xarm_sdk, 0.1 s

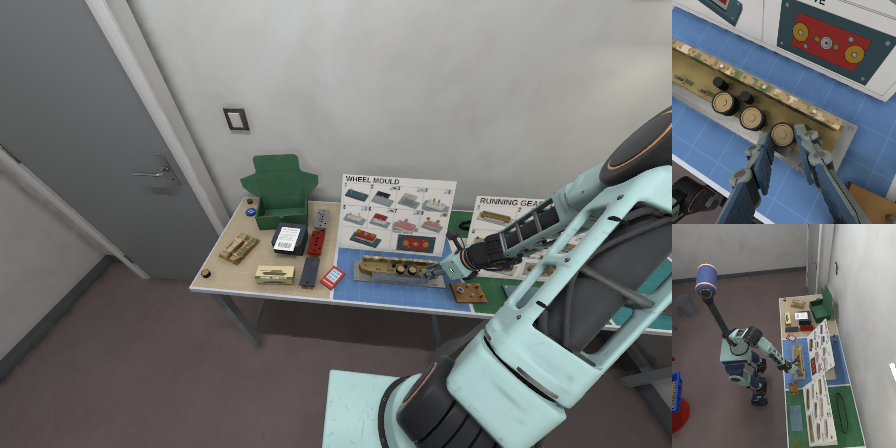R 456 -136 68, 32 30 -90, 68 -74 0, 27. Base. Head 6 46. Camera 0 143 747, 69 7 -72, 10 -100 0
arm.set_servo_cartesian([456.2, -136.5, 68.1, -180.0, -25.9, 42.5])
arm.set_gripper_position(167)
base.move(0.0, 0.0, 0.0)
head.move(5.7, 45.9)

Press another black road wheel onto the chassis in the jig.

arm.set_servo_cartesian([457.2, -136.4, 69.1, -179.9, -25.6, 42.3])
arm.set_gripper_position(1)
base.move(0.1, -0.2, 0.0)
